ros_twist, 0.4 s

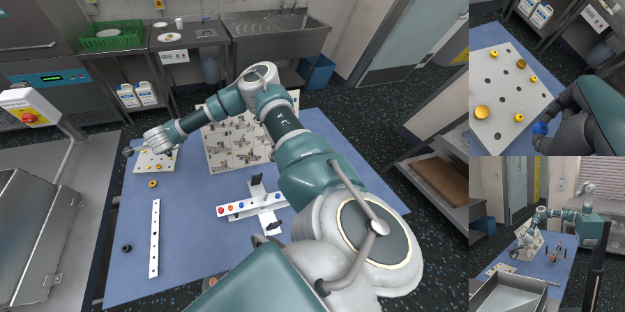R 611 -45 109, 6 -1 -100, 98 -17 6, 7, tips 16 31 124, 16 59 125, 7 45 63, -10 41 57, -21 40 51. Base. Head -35 54. Camera 114 -44 651, 48 -33 -82, -57 -82 0

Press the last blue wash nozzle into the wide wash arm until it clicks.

twist: {linear: {x: -0.204, y: -0.120, z: 0.054}, angular: {x: 0.00, y: -0.01, z: 0.29}}
gripper: {position: 0.000}
thumb: {thumb_x: 0.000, thumb_y: 0.000, thumb_z: 0.000}
index: {index_x: 0.000, index_y: 0.000, index_z: 0.000}
middle: {middle_x: 0.000, middle_y: 0.000, middle_z: 0.000}
ring: {ring_x: 0.000, ring_y: 0.003, ring_z: -0.002}
little: {little_x: 0.000, little_y: 0.000, little_z: 0.000}
cmd_vel: {linear: {x: 0.000, y: 0.000}, angular: {z: 0.000}}
head: {pan: 0.00, tilt: 0.00}
